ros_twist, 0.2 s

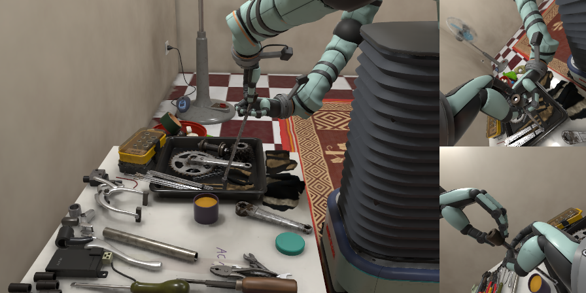R 492 80 604, 37 93 0, 93 -37 0, 0, tips 15 29 90, 16 43 91, 5 38 53. L 480 70 644, 0 2 -100, -5 100 2, 10, tips 12 -27 104, 18 -53 105, 4 -46 104. Camera 483 937 969, 7 -88 -46, -100 -8 0

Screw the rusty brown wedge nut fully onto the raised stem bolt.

right_twist: {linear: {x: 0.000, y: -0.001, z: 0.000}, angular: {x: 0.00, y: 0.00, z: 0.00}}
right_gripper: {position: 0.000}
right_thumb: {thumb_x: 0.000, thumb_y: 0.000, thumb_z: 0.000}
right_index: {index_x: 0.000, index_y: 0.000, index_z: 0.000}
right_middle: {middle_x: 0.000, middle_y: 0.000, middle_z: 0.000}
left_twist: {linear: {x: 0.000, y: 0.003, z: 0.006}, angular: {x: -0.06, y: -0.02, z: -1.97}}
left_gripper: {position: 0.000}
left_thumb: {thumb_x: 0.000, thumb_y: 0.000, thumb_z: 0.000}
left_index: {index_x: 0.000, index_y: 0.000, index_z: 0.000}
left_middle: {middle_x: 0.000, middle_y: 0.000, middle_z: 0.000}
